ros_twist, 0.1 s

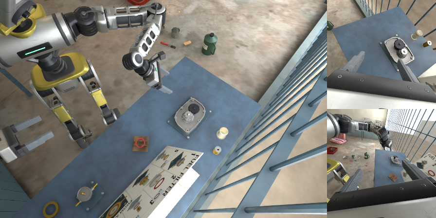R 427 -56 316, -23 94 -24, 87 31 38, 110. L 379 431 170, 24 60 -76, 93 -37 0, 90. Base. Camera 821 162 905, -40 23 -89, 48 88 1

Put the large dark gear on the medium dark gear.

right_twist: {linear: {x: 0.000, y: 0.000, z: 0.000}, angular: {x: 0.00, y: 0.00, z: 0.00}}
right_gripper: {position: 0.110}
left_twist: {linear: {x: -0.037, y: -0.021, z: 0.020}, angular: {x: 0.00, y: 0.00, z: 0.00}}
left_gripper: {position: 0.090}
cmd_vel: {linear: {x: 0.000, y: 0.000}, angular: {z: 0.00}}
